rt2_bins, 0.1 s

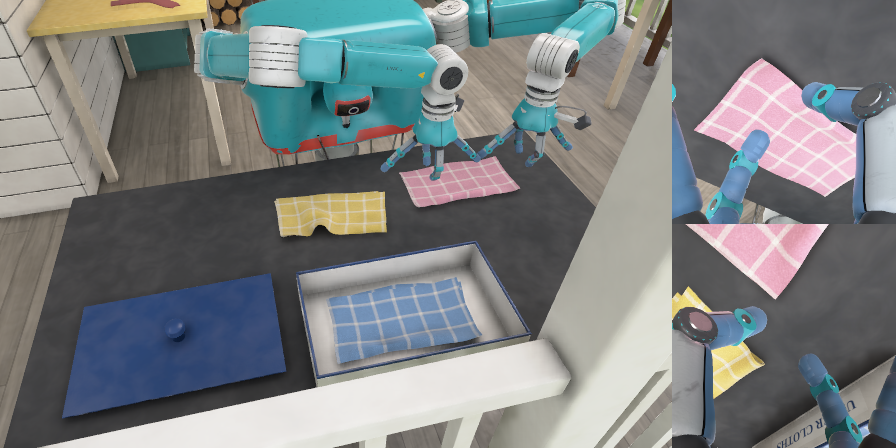R 377 96 113, 0 0 -100, 99 -15 0, 34, tips 0 -24 123, 96 0 108, 0 24 123, -96 0 109. L 399 300 115, 1 -1 -100, 99 -15 2, 34, tips 0 24 123, 94 0 111, 0 -23 123, -96 0 109. Base. Camera 1101 -300 719, -70 19 -69, 28 96 -3

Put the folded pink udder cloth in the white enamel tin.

0 128 128 128 128 128 128 187 128 128 128 128 128 128 128 128 128 128 128 128 128 128 128 128 128 128 186 128 128 128 128 128 128 128 128 128 128 128 128 128 128 128
